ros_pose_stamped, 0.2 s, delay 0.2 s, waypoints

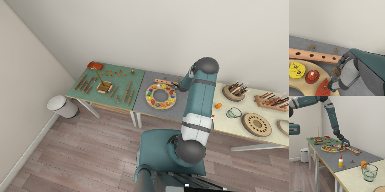R 648 -92 50, 21 27 -94, 81 -59 0, 18, tips 17 20 107, 18 62 108, 6 45 65. Base. Camera 9 178 873, 53 4 -85, 7 -100 0
pose: {position: {x: 0.6476, y: -0.0916, z: 0.0497}, orientation: {x: -0.878, y: -0.446, z: -0.157, w: 0.077}}
gripper: {position: 0.0184}
thumb: {thumb_x: 0.0171, thumb_y: 0.0201, thumb_z: 0.1068}
index: {index_x: 0.0178, index_y: 0.0622, index_z: 0.1079}
middle: {middle_x: 0.0064, middle_y: 0.0448, middle_z: 0.0652}
base: {forward: 0.0000, left: 0.0000, turn_left: 0.000}

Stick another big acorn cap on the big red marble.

pose: {position: {x: 0.6547, y: -0.0457, z: 0.0491}, orientation: {x: -0.861, y: -0.479, z: -0.153, w: 0.082}}
gripper: {position: 0.0140}
thumb: {thumb_x: 0.0158, thumb_y: 0.0220, thumb_z: 0.1055}
index: {index_x: 0.0180, index_y: 0.0582, index_z: 0.1060}
middle: {middle_x: 0.0064, middle_y: 0.0448, middle_z: 0.0651}
base: {forward: 0.0000, left: 0.0000, turn_left: -0.001}
